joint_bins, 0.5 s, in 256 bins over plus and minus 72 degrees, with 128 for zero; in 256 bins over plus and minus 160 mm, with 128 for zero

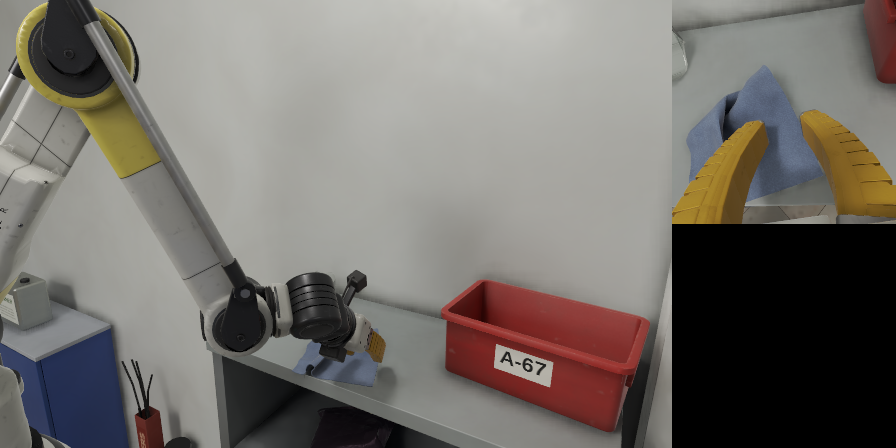R joints -2 34 157 40 61 120, 597 165 40, 47 58 -67, 78 -62 0, 36. Torso joints 263. Camera 380 -557 493, 22 94 -27, 97 -23 -1

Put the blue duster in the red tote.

127 137 134 128 127 129 1 128
